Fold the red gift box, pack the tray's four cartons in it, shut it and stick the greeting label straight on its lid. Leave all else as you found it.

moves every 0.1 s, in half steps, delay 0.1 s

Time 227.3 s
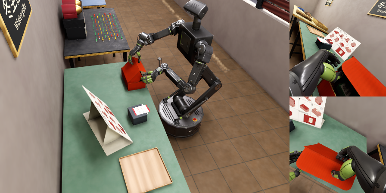C543 R492755624513596477405505469043t515520624i521577625m504579625r488577621l473577610e522747709 L512772594403525492496514599023t515472624i521433625m504434625r488435621l473434609e607781569

R507512504491502532500 L557534532500518500500l500499500
R505512503490500534500t500505499i500496500m500496499l500496500 L523550529501530503500
R503514502490500534500 L502556524502534501500
R503516502489500533500i500496500m500497500l500496500 L494550519500532500500
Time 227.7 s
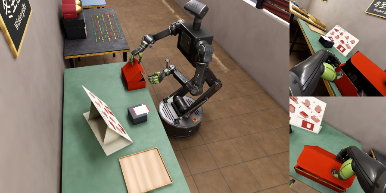C543 R493757625494595471406485470039t516523624i521576625m504577625r488577621l473576610e524751714 L522779600403524504508514599022t515472624i521434625m504434625r488434621l473432609e617782567

R505516503490500534500t500503500m500498500 L481532510500520500500
R507516504490500534500i500498500m500498500l500498500 L471510498e481492489
R509520505490500534500 L478498494
R510524503490500534500t499501500
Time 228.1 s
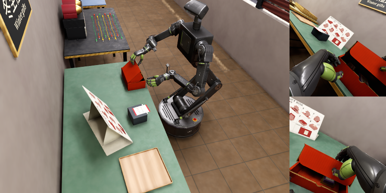C543 R494760625469587463414458473032t516526623i521572625m504574625r488577621l473572610e531759722 L517786603405524519523514596022t515472624i521434625m504434625r488434621l473432609e616779562

R510526503490500534500t499502500i500497500m500497500l500498500
R511528504489500535500e537532528
R513530505489500535500t499502500
R513532505490500534500t499502500
